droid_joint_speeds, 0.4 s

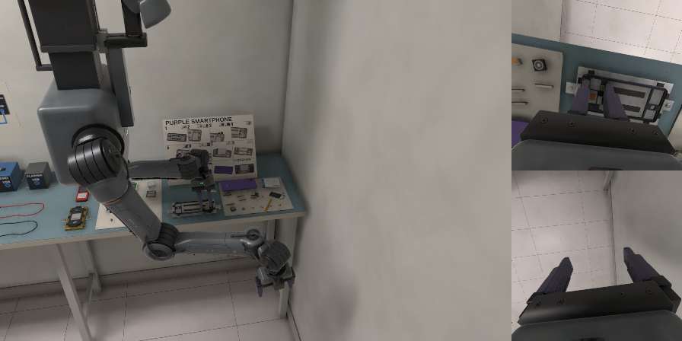R joints 18 -5 17 84 38 -99 34, 515 -317 56, 11 24 -97, 99 5 13, 94. L joints -11 -1 -14 111 66 -99 37, 343 180 33, 7 -23 -97, -100 2 -7, 28. Torso joints 561. Base. Camera 239 -1137 1106, 19 80 -56, 98 -21 3

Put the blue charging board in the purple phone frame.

[0.00, 0.00, 0.00, 0.00, 0.00, 0.00, 0.00, 0.00, 0.00, 0.00, 0.00, 0.00, 0.00, 0.00, 0.00, 0.54, 0.000, 0.000, 0.000, 0.000]
